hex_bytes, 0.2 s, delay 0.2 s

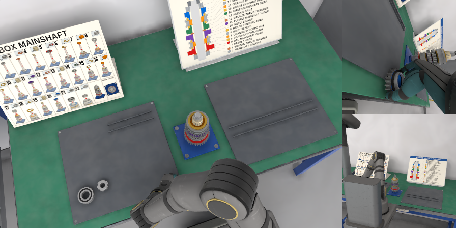R -33 971 181, 38 92 -3, 12 -2 99, 38, tips 13 6 105, 13 77 107, 5 37 57. Base. Camera 983, -5 91 42, 100 5 0

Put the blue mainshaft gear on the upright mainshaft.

7CA80A78681A7F97F6BA780A81C8008037EA7FC8008017EE800800800
